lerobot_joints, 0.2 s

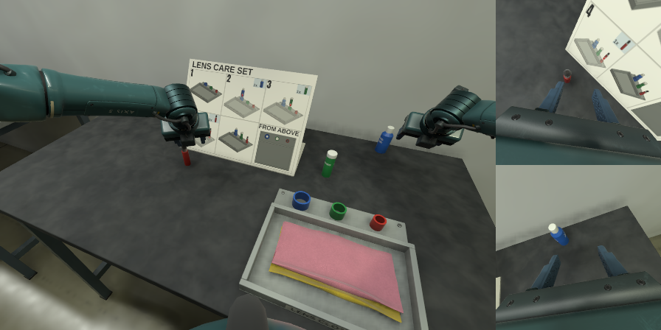R joints 97 55 -112 74 -120 49 -117, 649 -475 129, 60 -31 -74, -47 -88 -1, 71. L joints 104 23 -122 78 -108 55 -101, 654 162 121, 56 12 -82, 21 -98 0, 54. Torso joints 423. Base. Head 0 41. Camera 113 0 499, 76 0 -66, 0 -100 0
{"right_j1.pos": 97.4, "right_j2.pos": 55.4, "right_j3.pos": -112.5, "right_j4.pos": 73.9, "right_j5.pos": -119.6, "right_j6.pos": 49.1, "right_j7.pos": -116.6, "right_grip.pos": 65, "left_j1.pos": 104.0, "left_j2.pos": 22.6, "left_j3.pos": -121.8, "left_j4.pos": 78.0, "left_j5.pos": -107.8, "left_j6.pos": 54.9, "left_j7.pos": -101.4, "left_grip.pos": 49, "t1.pos": 422.5, "forward.pos": 0.0, "left.pos": 0.0, "turn_left.pos": 0.0, "pan.pos": -0.1, "tilt.pos": 41.0}

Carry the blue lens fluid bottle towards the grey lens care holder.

{"right_j1.pos": 97.4, "right_j2.pos": 55.4, "right_j3.pos": -112.5, "right_j4.pos": 74.0, "right_j5.pos": -119.7, "right_j6.pos": 49.2, "right_j7.pos": -116.4, "right_grip.pos": 65, "left_j1.pos": 104.0, "left_j2.pos": 22.7, "left_j3.pos": -121.8, "left_j4.pos": 78.1, "left_j5.pos": -107.8, "left_j6.pos": 54.8, "left_j7.pos": -101.4, "left_grip.pos": 49, "t1.pos": 422.5, "forward.pos": 8.3, "left.pos": -27.4, "turn_left.pos": 3.4, "pan.pos": -0.1, "tilt.pos": 41.0}
